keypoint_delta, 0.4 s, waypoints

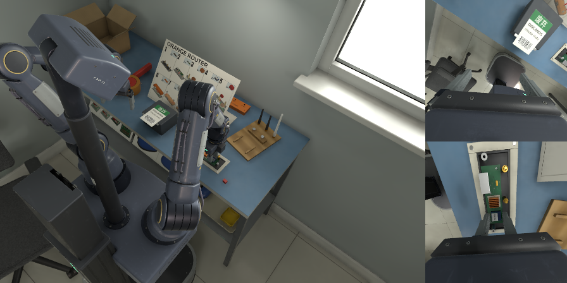R 92 1088 767, 0 100 0, 62 0 78, 28. L -301 907 876, 0 100 0, 98 0 -22, 110. Base. Camera 1119, 7 79 61, 100 -8 0

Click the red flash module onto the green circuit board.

R517470468517501485482501515 L500500500
